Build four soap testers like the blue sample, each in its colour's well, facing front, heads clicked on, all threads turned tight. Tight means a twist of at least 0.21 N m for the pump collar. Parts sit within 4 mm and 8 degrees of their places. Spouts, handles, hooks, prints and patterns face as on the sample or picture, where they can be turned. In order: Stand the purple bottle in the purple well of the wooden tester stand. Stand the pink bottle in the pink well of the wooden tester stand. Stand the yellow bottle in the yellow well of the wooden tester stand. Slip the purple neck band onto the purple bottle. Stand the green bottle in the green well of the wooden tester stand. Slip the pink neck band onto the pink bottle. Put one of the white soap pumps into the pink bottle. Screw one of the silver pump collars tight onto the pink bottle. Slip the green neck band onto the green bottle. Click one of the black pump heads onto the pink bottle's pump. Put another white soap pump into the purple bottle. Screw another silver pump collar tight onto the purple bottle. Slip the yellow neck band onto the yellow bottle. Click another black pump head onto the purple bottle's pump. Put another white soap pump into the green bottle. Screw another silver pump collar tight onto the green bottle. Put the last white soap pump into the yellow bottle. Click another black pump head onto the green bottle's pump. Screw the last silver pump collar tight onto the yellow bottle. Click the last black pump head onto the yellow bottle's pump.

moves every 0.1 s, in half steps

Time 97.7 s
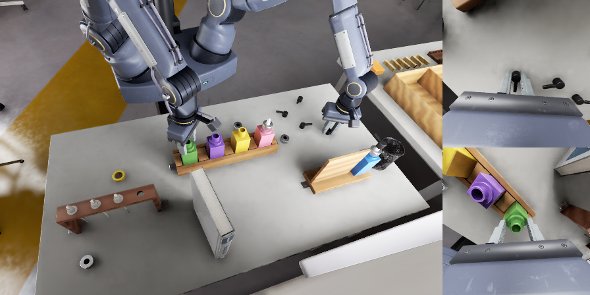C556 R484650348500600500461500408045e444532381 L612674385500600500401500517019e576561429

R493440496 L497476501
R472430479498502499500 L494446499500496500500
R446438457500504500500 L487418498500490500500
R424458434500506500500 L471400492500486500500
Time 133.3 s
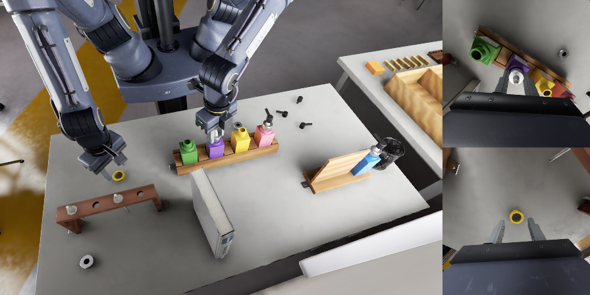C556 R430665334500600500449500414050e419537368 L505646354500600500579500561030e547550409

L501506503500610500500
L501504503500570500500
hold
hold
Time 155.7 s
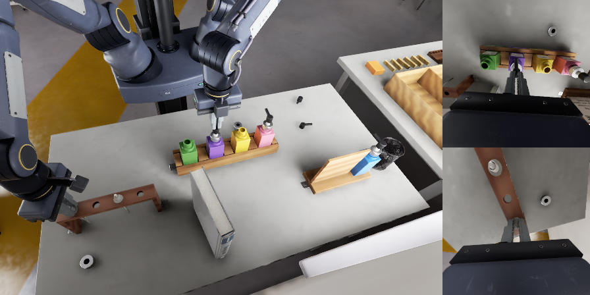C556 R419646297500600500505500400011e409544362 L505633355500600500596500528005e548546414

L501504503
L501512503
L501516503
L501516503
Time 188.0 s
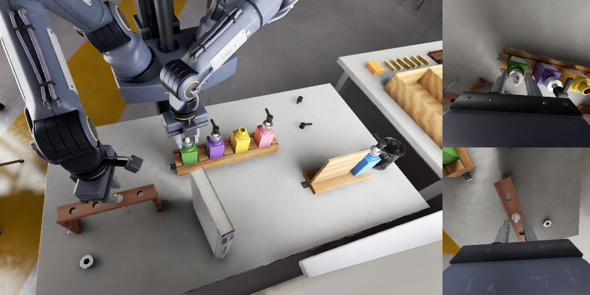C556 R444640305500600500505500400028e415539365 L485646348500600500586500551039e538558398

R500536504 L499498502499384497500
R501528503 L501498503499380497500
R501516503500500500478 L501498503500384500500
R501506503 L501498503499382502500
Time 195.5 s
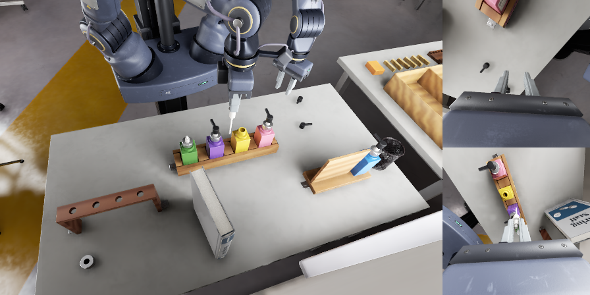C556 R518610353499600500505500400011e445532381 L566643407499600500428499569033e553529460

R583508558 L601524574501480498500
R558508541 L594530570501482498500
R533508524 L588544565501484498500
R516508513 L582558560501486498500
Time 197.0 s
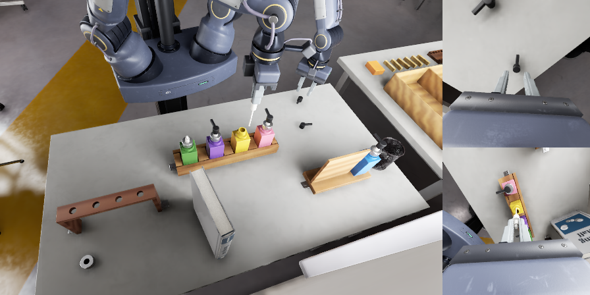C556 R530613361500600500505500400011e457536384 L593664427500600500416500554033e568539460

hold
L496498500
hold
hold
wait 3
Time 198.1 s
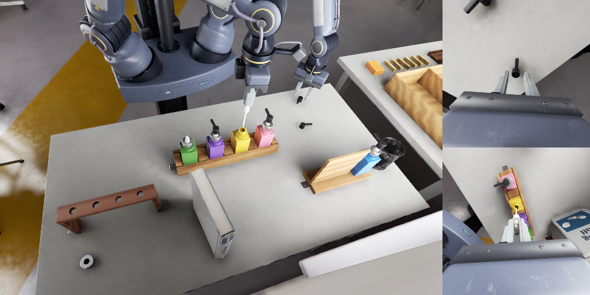C556 R525615361500600500505500400011e453534383 L593670426500600500416500554033e571542457

R496524500 L499530502
R497534501 L499516502498498499474
R497550501 L497506501
R497564501 L497500501500500500500
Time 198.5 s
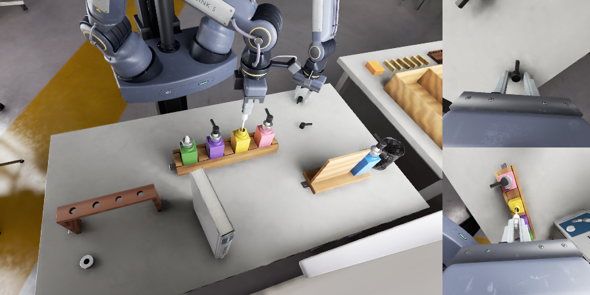C556 R525623361500600500505500400011e455536382 L593674427500600500416500554033e573545455

R497566501
R497562501
R497548501
R497538501
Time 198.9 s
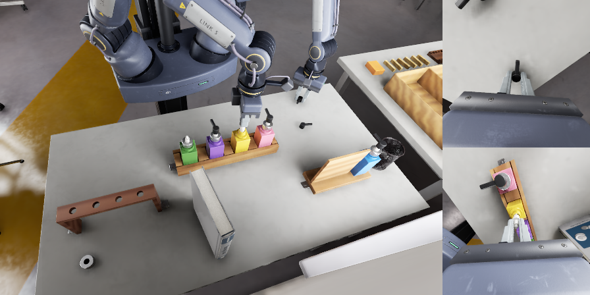C556 R525637361500600500505500400011e459539379 L593674426500600500416500554019e573545455

R497528501
R497524501
R497516501
R497510501
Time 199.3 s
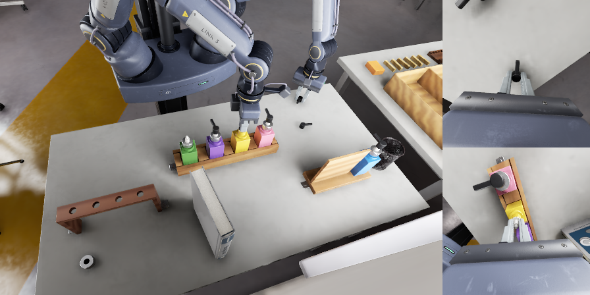C556 R525642361500600500505500400011e461541378 L593674426500600500416500554019e573545455

R497506501
R497504501500500500513
hold
hold
hold
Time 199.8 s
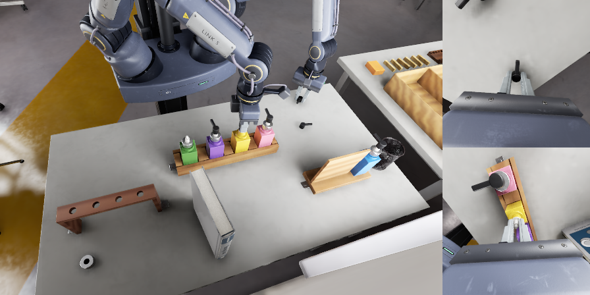C556 R525643361500600500505500400011e461542378 L593674426500600500416500554019e573545455

hold
hold
hold
hold
R497470501498500499520 L497490501
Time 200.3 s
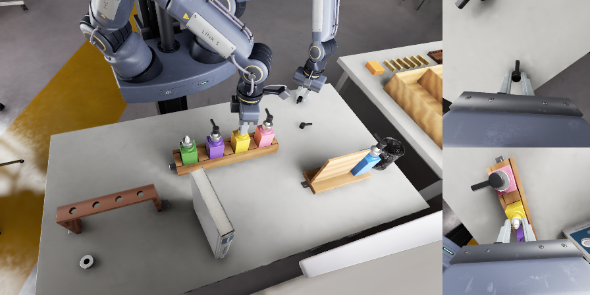C556 R525643361500600500505500400024e462542378 L593674426500600500416500554019e573545455

R493440496 L497478501500502500500
R473424482 L494448499500512500500
R452426462 L488418494500524500500
R427450440 L471396483500536500500
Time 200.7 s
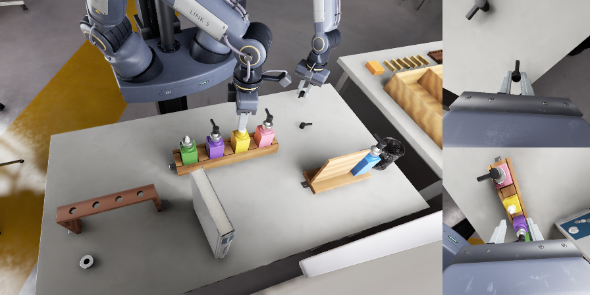C556 R520629356500600499505499400044e453536380 L592663426500600500421500562019e567538460

R414480427 L454396472500542500500
R407502419 L436408458500548500500
R407512419 L419426448500552500500
R408516424 L408452442500554500500
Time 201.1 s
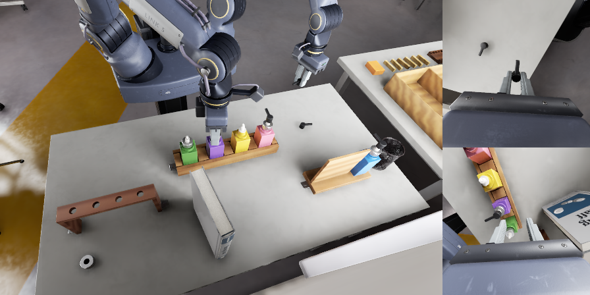C556 R501628340500600500505500400044e440534375 L579644417501600500447500585019e555529467

R408518421500500500500 L400468436502558501500
R406518421 L397478434501560503500
R409518422 L397482434499560502500
R409516422 L397482434499560502500
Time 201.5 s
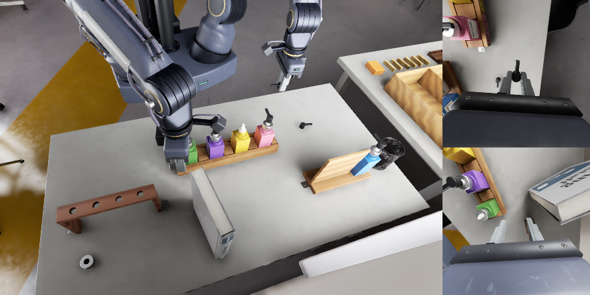C556 R481632322500600500505500400044e430536369 L557638402500600500490500599019e553529462

R411516423 L399482435500560500500
R408518421 L397482434500564500500
R408518421 L395482433499564502500
R408518421 L397482434499562502500
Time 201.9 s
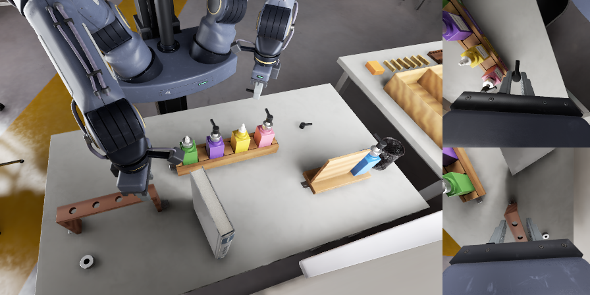C556 R464635307500600500505500400044e423541363 L538635390501600501531499595019e555531449

R408518424 L399482435499560502500
R411518423 L399484435499558502500
R411520423 L399484435499556502500
R414532427 L400482436498554499500
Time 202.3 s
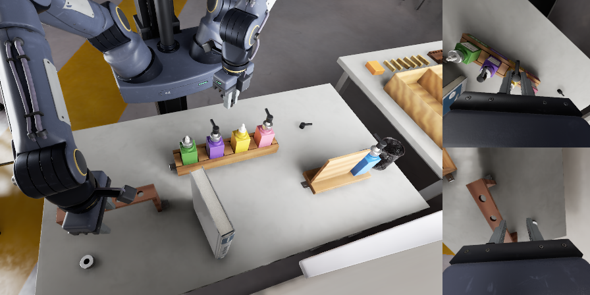C556 R445640290500600500505500400044e417550355 L515631375500600501570500572019e552537430

R418544431 L400484436498550499500
R430566440 L399488435499546502500e459542409
R445580454 L402494437499542502500
R469576473 L426504451500532500500
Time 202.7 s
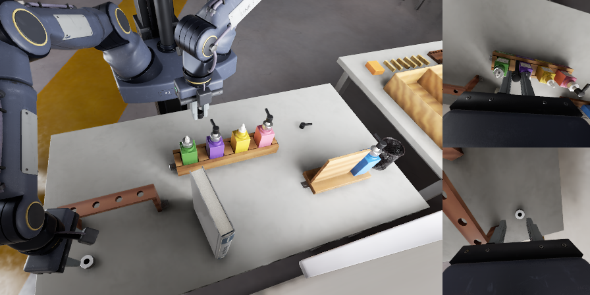C556 R428652275500600501505501400044e413566346 L493629360500600501591500541019e543545411

R485560490 L447512468498522499500
R496540498 L471516483497512501500
R499522502 L488514494499506502500
L498508499
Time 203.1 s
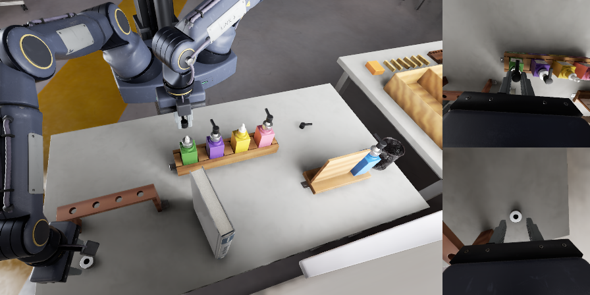C556 R424664272500600500505500400044e413573343 L483632353500600500596500527019e537549404

hold
R501498503
hold
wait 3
R505496503 L503498504
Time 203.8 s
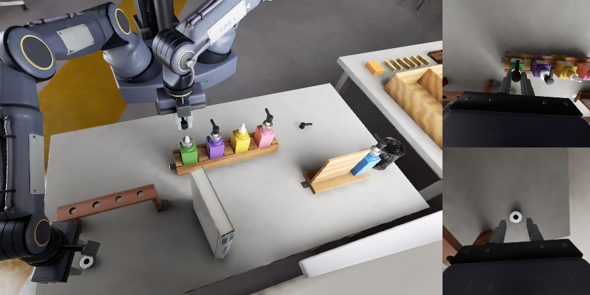C556 R424665272500600500505500400044e413573343 L483632353500600500596500527019e537549404

R507496504 L504498505
hold
hold
hold
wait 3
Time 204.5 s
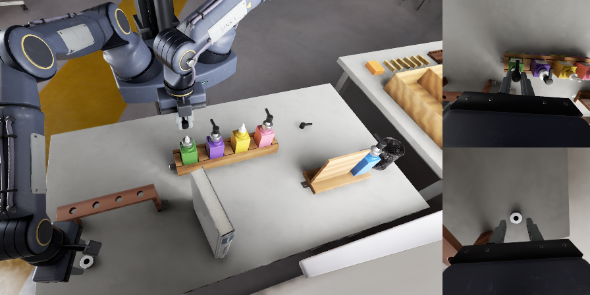C556 R425665272500600500505500400044e413573343 L483632353500600500596500527019e537549404

L505504485
L511510470
L509516478
L504518493
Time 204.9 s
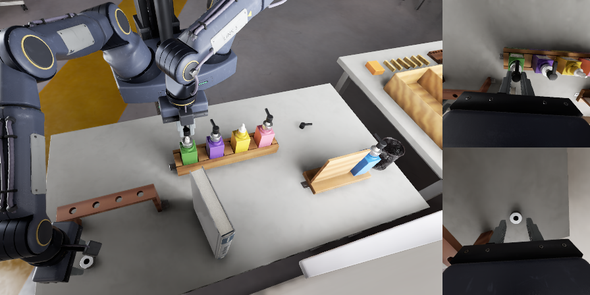C556 R425665272500600500505500400044e413573343 L485634349500600501596500527019e537552402

L502512501
L501506503
L501504503
hold
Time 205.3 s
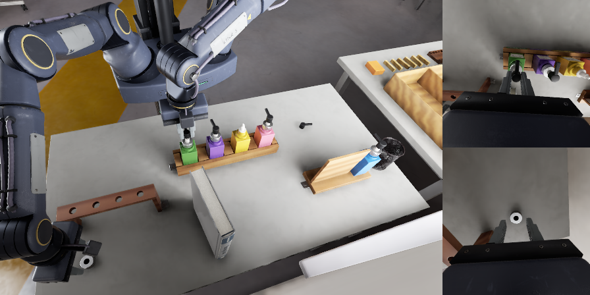C556 R425665272500600500505500400044e413573343 L485637348500600500596500527019e537553401

L501502503
L501504503
L500506504
L501506503
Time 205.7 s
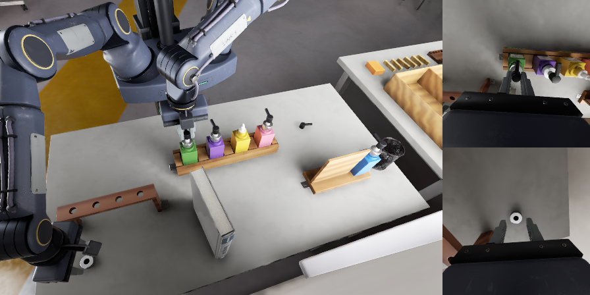C556 R425665272500600500505500400044e413573343 L485638348500600500596500527019e537553401

hold
L501500503
hold
hold
L501498503500500500511
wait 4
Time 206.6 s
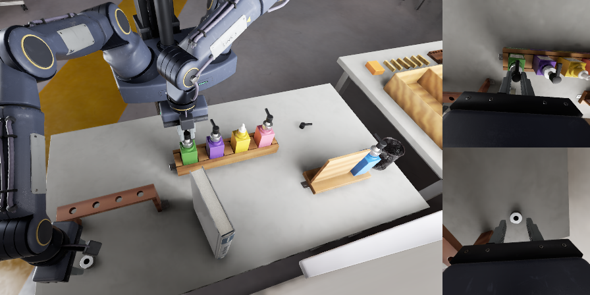C556 R425665272500600500505500400044e413573343 L485638348500600501596500527019e537554401

hold
hold
hold
R501504503 L501492503
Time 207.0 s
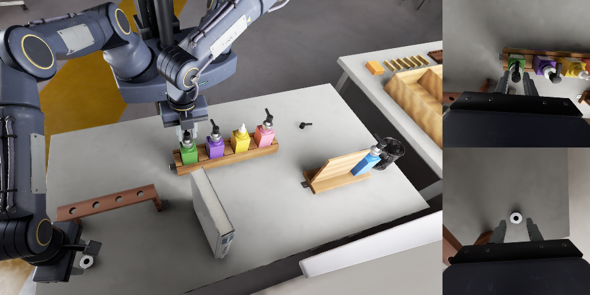C556 R425665272500600500505500400044e413573343 L485638348500600501596500527030e537554401

R498518504 L501478503
R498532504 L501472503
R498540504 L501478503
R501534503 L501488503
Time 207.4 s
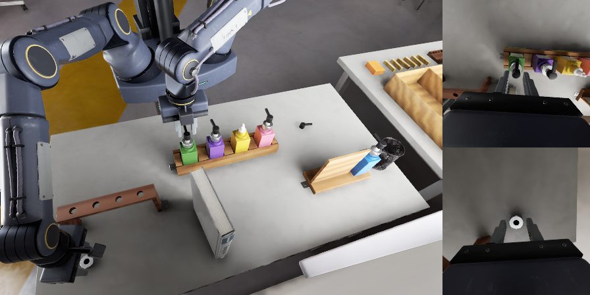C556 R425672272500600500505500400044e413576342 L485634348500600500596500527030e537552402

R501520503 L501494503
R501508503
R499502502
hold
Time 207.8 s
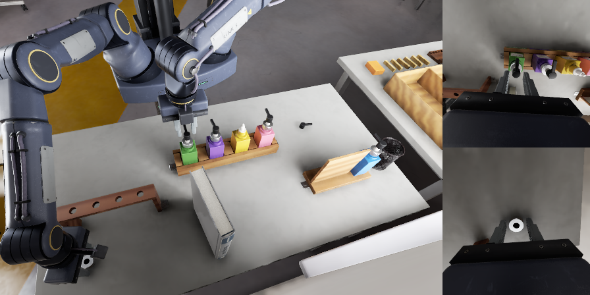C556 R425675272500600500505500400044e413578341 L485633348500600501596500527030e537552402

hold
R501496503500500500480
hold
hold
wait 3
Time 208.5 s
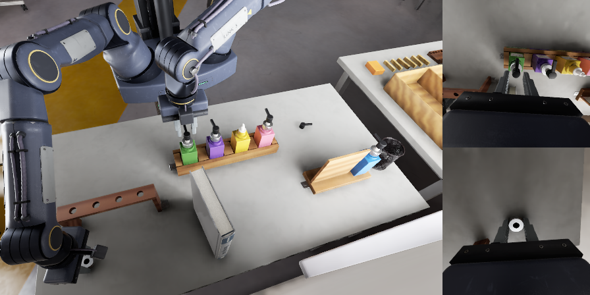C556 R425675272500600500505500400030e413579341 L485633348500600501596500527030e537552402

hold
hold
R501498503500500500490 L501498503500500500478
hold
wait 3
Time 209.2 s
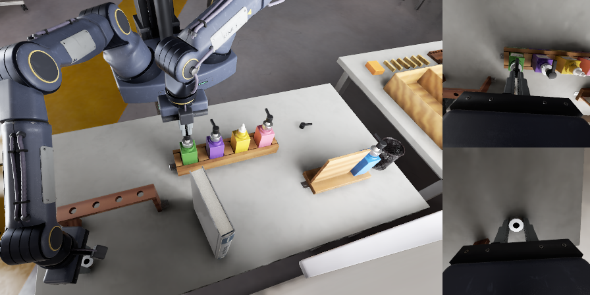C556 R425675272500600500505500400030e413579341 L485633348500600501596500527005e537552402

hold
L501504503
L501512503
L501516503
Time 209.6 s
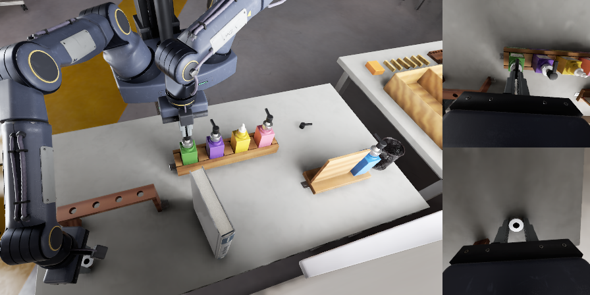C556 R425675272500600500505500400030e413579341 L484634348500600501596500527005e537552402

L501516503
L501522503
L503528504500500500500
L503532504
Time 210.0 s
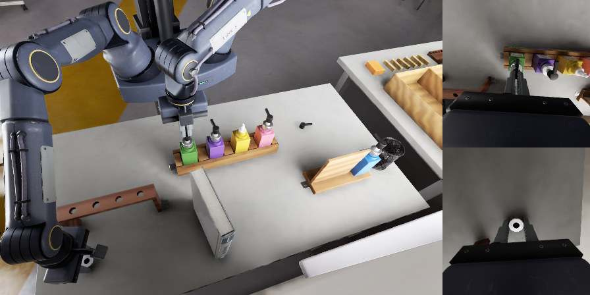C556 R425675272500600500505500400030e413579341 L484635348500600499596500527005e536552402

L503538504
L503540504
L503540504
L503530504
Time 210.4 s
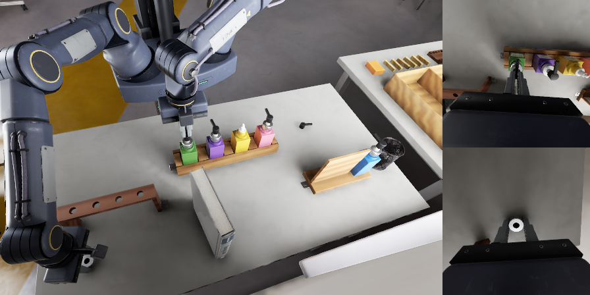C556 R425675272500600500505500400030e413579341 L484635348500600499596500527005e536552402

L503512504
L503502504
L503494504
L501490503500500500524
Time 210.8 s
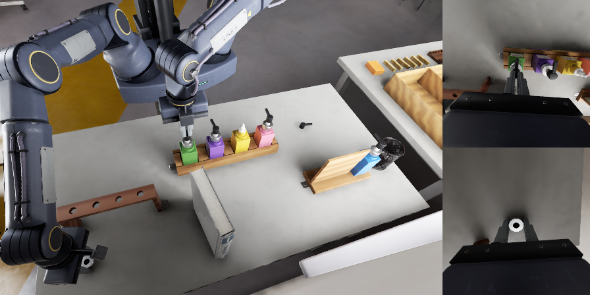C556 R425675272500600500505500400030e413579341 L485634348500600501596500527005e536552402

hold
L500496504
hold
hold
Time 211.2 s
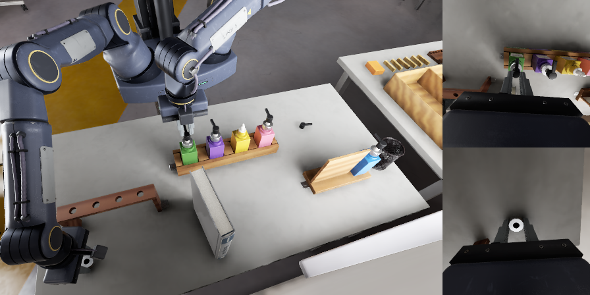C556 R425675272500600500505500400030e413579341 L485634348500600501596500527022e536552402

hold
hold
hold
L501506503
L501522503
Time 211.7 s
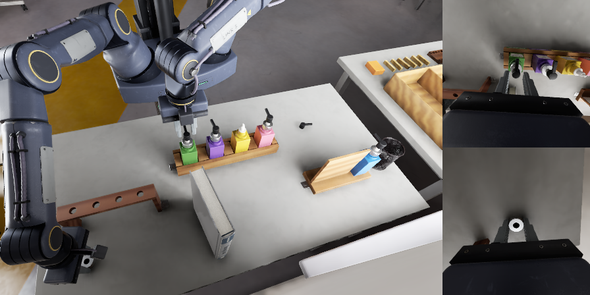C556 R425675272500600500505500400030e413579341 L485635348500600501596500527029e536552402

L501526503
L501518503
L501508503
hold
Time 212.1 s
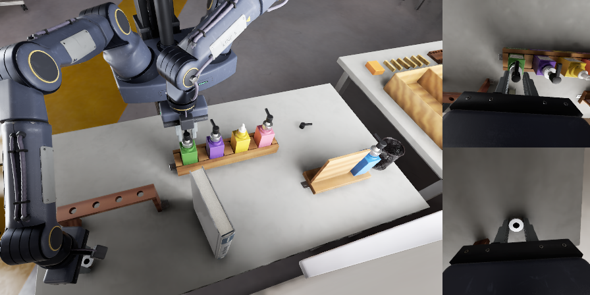C556 R425675272500600500505500400030e413579341 L485638348500600501596500527029e536553401

hold
L501498503499500502478
hold
hold
hold
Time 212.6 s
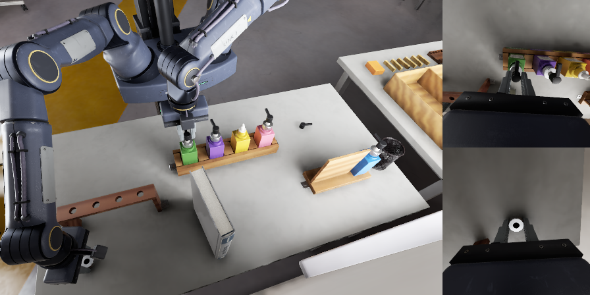C556 R425675272500600500505500400030e413579341 L485638348500600500596500527019e537553401

hold
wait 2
L501492503
L501486503
L499482502
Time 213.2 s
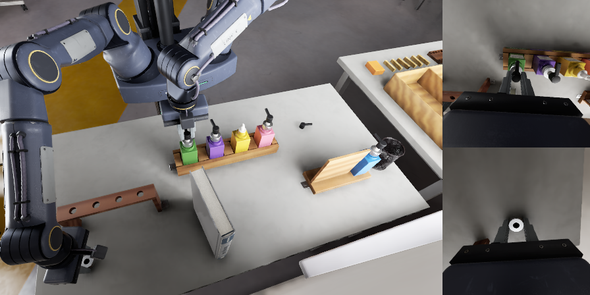C556 R425675272500600500505500400030e413579341 L485638348500600500596500527019e537553401

L499484502
L501490503
hold
hold
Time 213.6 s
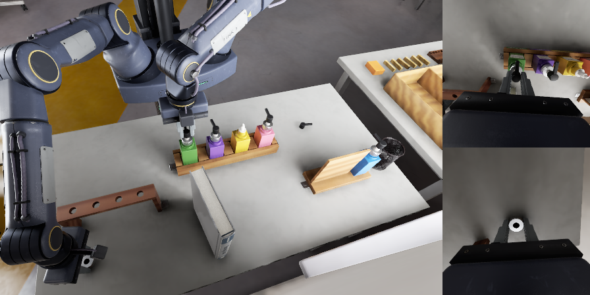C556 R425675272500600500505500400030e413579341 L484635348500600500596500527019e537552402

L501506503
L501514503
L501514503
L501508503
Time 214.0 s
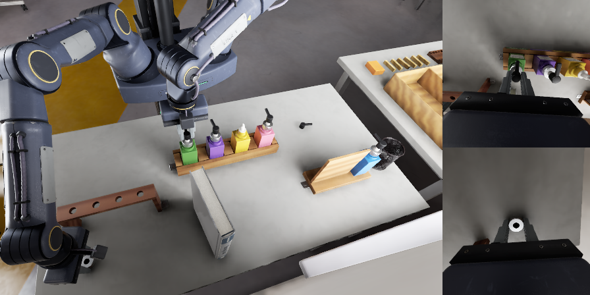C556 R425675272500600500505500400030e413579341 L485638348500600500596500527019e537553401

L501504503
L501502503498500499514
hold
L501500503500500500500
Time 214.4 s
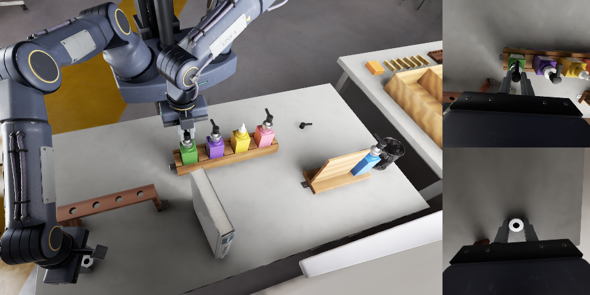C556 R425675272500600500505500400030e413579341 L484638348500600500596500527019e536553401

hold
hold
hold
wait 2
R501490503 L501478503
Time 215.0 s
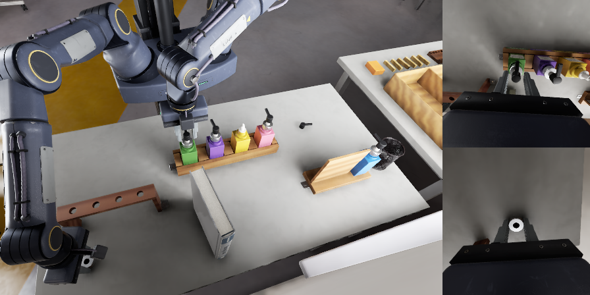C556 R425675272500600500505500400030e413579341 L485639348500600500596500527033e536553401

R501478503500498500500 L506454505500498500500e507490513
R504446505499494502500 L532436516500488500500
R509418509499492502500 L564432528500478500500
R518392518500488500500 L594450541500472500500
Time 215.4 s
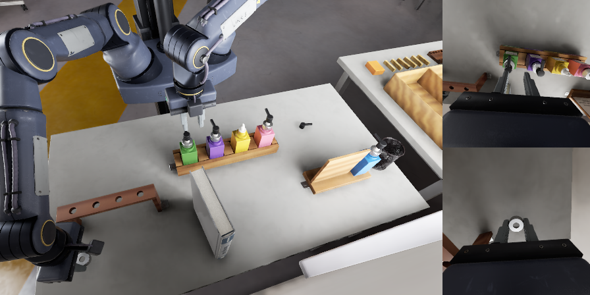C556 R425664273500600500508500400030e413572343 L491626351500600500594500535033e541547409

R527388527500484500500 L612482548500468500500
R543394540500482500500 L622502551500462500500
R558410554500480500500 L620512550500460500500
R572434566500478500500 L618516551500460500500
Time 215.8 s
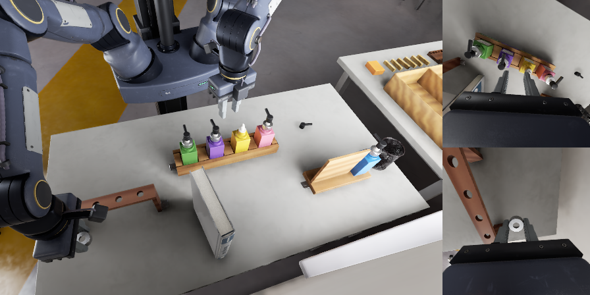C556 R434642281500600499521499402030e414555352 L516625361500600500581500559033e554540426

R583452576500478500500 L619516552501456498500
R587470580502478501500 L619516552501456498500
R591480582503478499500 L620516550500456500500
R592484583501476498500 L620516550500454500500
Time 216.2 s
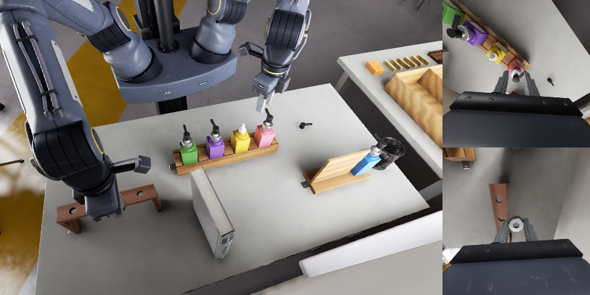C556 R453635297500600500538500407030e418544360 L543629372500600500556500583033e560537442

R588486583500476500500 L616516550500456500500
R588486583500476500500 L616518550500456500500
R591484582500474500500 L619524549501458498500
R589484581500476500500 L611540546501460498500
